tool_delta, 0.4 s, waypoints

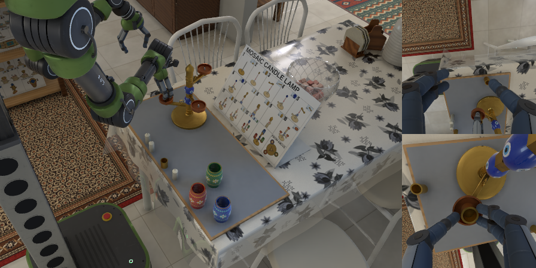R -112 998 1184, 18 98 -4, 49 -13 -86, 27, tips 0 -24 146, 12 21 147, -12 19 146. L -244 903 1366, 0 100 0, 93 0 37, 66, tips 0 42 146, 12 -41 146, -12 -41 147. Base. Camera 1892, 2 72 69, 100 -3 0

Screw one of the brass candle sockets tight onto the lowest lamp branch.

R502500500517515384507t500498500i500505499m500506500 L500501500500500500501t500500500m500500500 B500500500
